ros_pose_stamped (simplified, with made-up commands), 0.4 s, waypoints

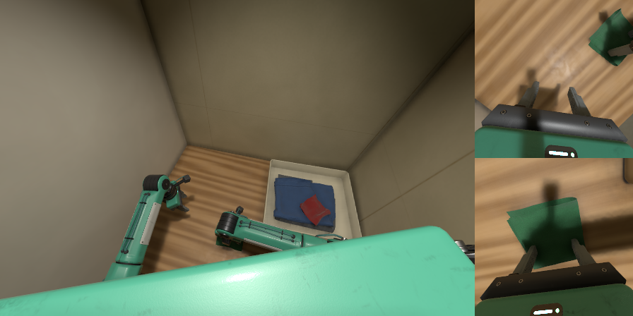R 345 -11 15, 2 -1 -100, -45 -89 0, 72. L 507 176 106, 4 -27 -96, -99 -17 0, 60. Base. Head -9 52. Camera 128 -11 880, 61 -9 -79, -15 -99 0
right_pose: {position: {x: 0.3454, y: -0.0113, z: 0.0149}, orientation: {x: 0.973, y: -0.233, z: 0.011, w: 0.000}}
right_gripper: {position: 0.0723}
left_pose: {position: {x: 0.5070, y: 0.1757, z: 0.1057}, orientation: {x: 0.758, y: -0.638, z: 0.104, w: 0.090}}
left_gripper: {position: 0.0604}
base: {forward: 0.0000, left: 0.0000, turn_left: 0.000}
head: {pan: -0.151, tilt: 0.902}

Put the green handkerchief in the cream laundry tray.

right_pose: {position: {x: 0.3277, y: 0.0015, z: 0.0134}, orientation: {x: 0.955, y: -0.297, z: 0.012, w: 0.004}}
right_gripper: {position: 0.0724}
left_pose: {position: {x: 0.5071, y: 0.1758, z: 0.1057}, orientation: {x: 0.758, y: -0.637, z: 0.104, w: 0.090}}
head: {pan: -0.149, tilt: 0.905}
